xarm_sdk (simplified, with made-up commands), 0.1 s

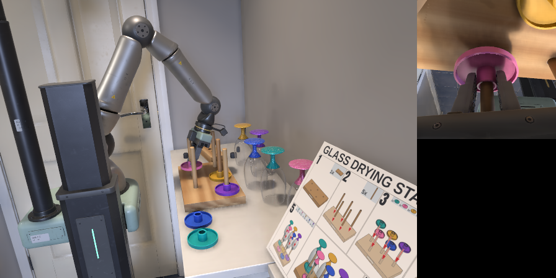R 157 -312 87, -10 41 -90, -97 -24 0, 25. Base. Camera -923 -211 489, 95 -15 -28, -18 -98 -8
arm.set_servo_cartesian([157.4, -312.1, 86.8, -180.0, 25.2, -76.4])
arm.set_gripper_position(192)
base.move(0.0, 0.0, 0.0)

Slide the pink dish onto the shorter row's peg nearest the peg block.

arm.set_servo_cartesian([157.4, -312.1, 60.9, -180.0, 25.0, -76.4])
arm.set_gripper_position(3)
